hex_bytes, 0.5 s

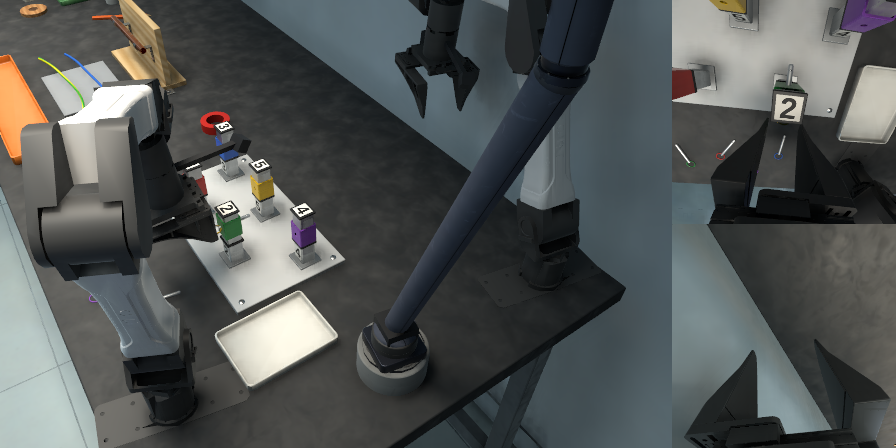R 197 611 962, -3 100 4, -94 -1 -34, 75. L -197 636 665, 9 100 4, 49 -1 -87, 39. Camera 733, 0 69 73, 100 0 0

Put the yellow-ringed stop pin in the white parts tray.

8007FF80080080080000085E7EE8417F97C27FF850
